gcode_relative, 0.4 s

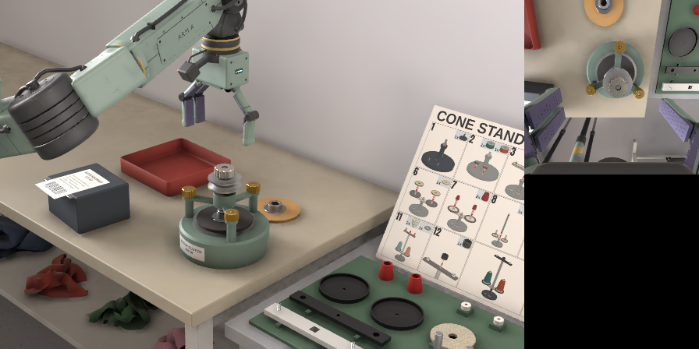R 527 -308 1015, 0 0 -100, 0 -100 0, 120. Base. Camera -437 -1293 1571, 67 62 -42, 68 -73 2

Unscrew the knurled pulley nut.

M100 (base) -2.3 -0.6 -0.1
